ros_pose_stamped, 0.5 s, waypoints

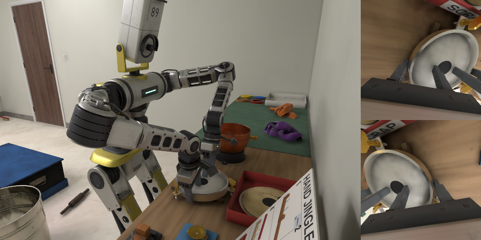R 363 -141 34, 0 26 -97, -1 -97 -26, 62. L 364 -1 32, -1 -27 -96, -1 -96 27, 62. Base. Camera 629 -763 504, -43 85 -30, 90 44 -2
right_pose: {position: {x: 0.3625, y: -0.1411, z: 0.0337}, orientation: {x: -0.991, y: 0.004, z: 0.002, w: 0.131}}
right_gripper: {position: 0.0623}
left_pose: {position: {x: 0.3637, y: -0.0012, z: 0.0322}, orientation: {x: 0.991, y: -0.007, z: -0.003, w: 0.136}}
left_gripper: {position: 0.0616}
base: {forward: 0.0000, left: 0.0000, turn_left: 0.000}

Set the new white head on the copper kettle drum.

right_pose: {position: {x: 0.3627, y: -0.1305, z: 0.0362}, orientation: {x: -0.990, y: 0.003, z: -0.004, w: 0.139}}
right_gripper: {position: 0.0608}
left_pose: {position: {x: 0.3636, y: -0.0116, z: 0.0353}, orientation: {x: 0.990, y: -0.003, z: 0.002, w: 0.141}}
left_gripper: {position: 0.0625}
base: {forward: -0.0001, left: 0.0000, turn_left: 0.000}
